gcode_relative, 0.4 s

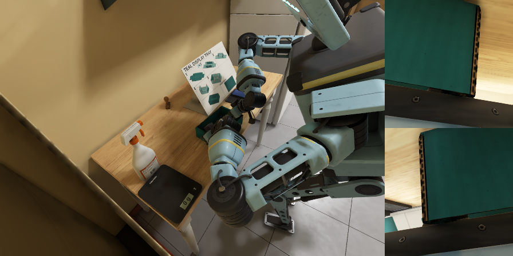R 436 -44 25, 62 -22 -75, 32 95 -1, 9. L 504 154 27, 65 -21 -73, 31 95 0, 9. Base. Camera 247 677 658, 37 -62 -69, -90 -41 -12

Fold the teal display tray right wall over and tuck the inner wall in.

T1 G91 G1 X-10.3 Y-66.3 Z0.6 A0.2 B0.0 C1.4 S6.4
T2 G91 G1 X-15.7 Y-65.1 Z0.2 A-0.1 B0.2 C1.2 S6.6
